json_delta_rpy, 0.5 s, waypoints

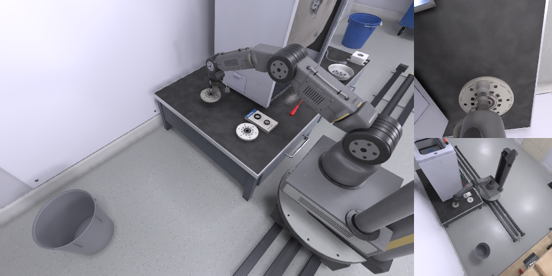R 697 -12 410, 0 0 -100, 0 100 0, 0. Base. Camera 125 598 1101, 46 -43 -77, -70 -71 -2

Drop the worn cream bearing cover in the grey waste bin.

{"arm": {"position": {"x": 0.1, "y": 0.0, "z": 0.4}, "rotation": {"roll": 0.0, "pitch": -0.2, "yaw": 0.0}}, "base": {"forward": 0.3, "left": 18.6, "turn_left": 0.1}}
